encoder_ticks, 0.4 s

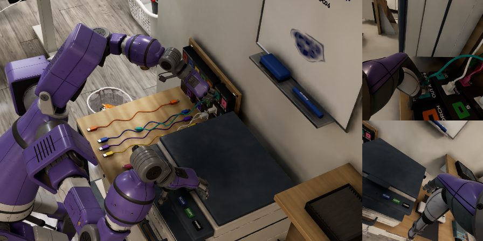R joints 62 87 31 99 -89 115 -172, 340 -481 459, 0 0 -100, 100 0 0, 96, tips 15 -12 123, 21 106 124, 4 106 125, -13 107 122. L joints 121 35 -89 83 83 -36 -50, 698 59 246, 71 5 -71, -7 100 0, 1, tips 17 -35 124, 16 -57 126, 7 -45 62, -10 -43 55. Torso joints 364. Base. Camera -61 -1308 1675, 30 64 -71, 92 -38 4
2752,3040,2399,3173,1036,3355,94,96,15,-12,123,21,106,124,4,106,125,-13,107,122,3425,2449,1040,2993,2990,1640,1474,1,17,-35,124,16,-57,126,7,-45,62,-10,-43,55,364,0,0,2048

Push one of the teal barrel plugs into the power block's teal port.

2751,3042,2397,3172,1037,3352,94,96,15,-12,123,21,106,124,4,106,125,-13,107,122,3414,2443,1057,2960,3053,1635,1384,0,18,-57,116,20,-35,116,7,-45,62,-10,-42,56,364,0,0,2048
